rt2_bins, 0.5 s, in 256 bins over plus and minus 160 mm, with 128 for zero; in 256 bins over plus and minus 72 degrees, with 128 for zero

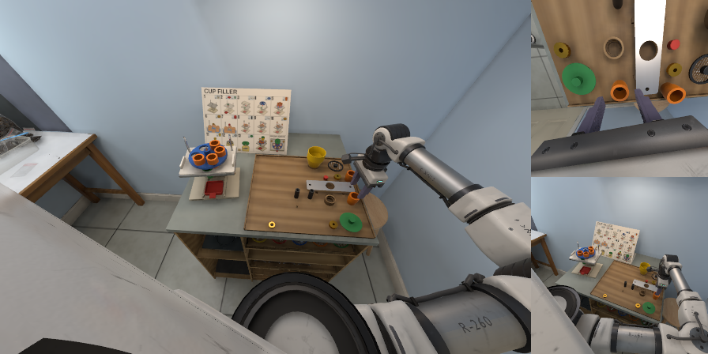R 743 -106 895, 1 1 -100, 88 48 1, 53. Base. Camera 242 33 1398, 61 28 -74, 41 -91 0

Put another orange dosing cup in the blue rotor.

0 130 124 114 128 128 127 133 128 128 128
